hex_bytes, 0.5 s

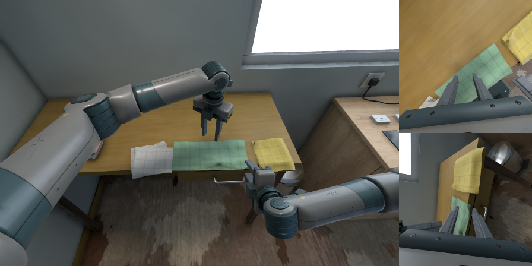R 178 615 362, -4 57 82, 3 82 -57, 41. L 43 579 495, 0 100 0, 87 0 -50, 44. Base. Head -3 49. Camera 1488, 0 75 66, 100 0 0

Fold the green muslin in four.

81289B8479BB7EF7F7AD39589FB84F81D80E48BA7B800800800800800
